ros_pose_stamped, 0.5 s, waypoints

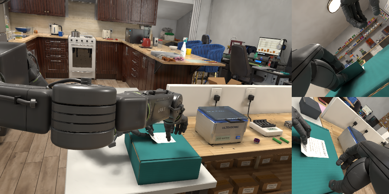R 604 -103 954, 13 14 -98, 64 74 19, 31, tips 12 18 104, 18 61 105, 3 61 105, -11 62 102, -23 63 92. L 570 12 893, 81 -2 -59, -59 2 -81, 0, tips 13 -36 103, 18 -44 105, 3 -45 104, -10 -42 102, -23 -42 92. Base. Camera 310 -720 1302, 28 91 -31, 96 -27 9
right_pose: {position: {x: 0.6045, y: -0.1025, z: 0.9538}, orientation: {x: 0.348, y: 0.933, z: 0.088, w: 0.036}}
right_gripper: {position: 0.0308}
right_thumb: {thumb_x: 0.0121, thumb_y: 0.0178, thumb_z: 0.1041}
right_index: {index_x: 0.0175, index_y: 0.0611, index_z: 0.1049}
right_middle: {middle_x: 0.0033, middle_y: 0.0613, middle_z: 0.1047}
right_ring: {ring_x: -0.0106, ring_y: 0.0619, ring_z: 0.1022}
right_little: {little_x: -0.0232, little_y: 0.0635, little_z: 0.0919}
left_pose: {position: {x: 0.5699, y: 0.0122, z: 0.8934}, orientation: {x: -0.621, y: 0.639, z: -0.324, w: 0.318}}
left_gripper: {position: 0.0000}
left_thumb: {thumb_x: 0.0130, thumb_y: -0.0362, thumb_z: 0.1029}
left_index: {index_x: 0.0177, index_y: -0.0444, index_z: 0.1050}
left_middle: {middle_x: 0.0029, middle_y: -0.0454, middle_z: 0.1043}
left_ring: {ring_x: -0.0104, ring_y: -0.0422, ring_z: 0.1016}
left_little: {little_x: -0.0232, little_y: -0.0416, little_z: 0.0919}
base: {forward: 0.0000, left: 0.0000, turn_left: 0.000}

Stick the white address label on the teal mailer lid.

right_pose: {position: {x: 0.6245, y: -0.0600, z: 0.9392}, orientation: {x: 0.265, y: 0.962, z: 0.045, w: 0.044}}
right_gripper: {position: 0.0359}
right_thumb: {thumb_x: 0.0122, thumb_y: 0.0144, thumb_z: 0.1041}
right_index: {index_x: 0.0175, index_y: 0.0635, index_z: 0.1049}
right_middle: {middle_x: 0.0033, middle_y: 0.0628, middle_z: 0.1047}
right_ring: {ring_x: -0.0106, ring_y: 0.0641, ring_z: 0.1022}
right_little: {little_x: -0.0231, little_y: 0.0665, little_z: 0.0919}
left_pose: {position: {x: 0.5703, y: 0.0125, z: 0.8930}, orientation: {x: -0.622, y: 0.639, z: -0.324, w: 0.317}}
left_gripper: {position: 0.0002}
left_thumb: {thumb_x: 0.0140, thumb_y: -0.0452, thumb_z: 0.0999}
left_index: {index_x: 0.0169, index_y: -0.0357, index_z: 0.1012}
left_middle: {middle_x: 0.0032, middle_y: -0.0425, middle_z: 0.1029}
left_ring: {ring_x: -0.0099, ring_y: -0.0412, ring_z: 0.1014}
left_little: {little_x: -0.0231, little_y: -0.0424, little_z: 0.0919}
base: {forward: 0.0001, left: 0.0001, turn_left: 0.000}
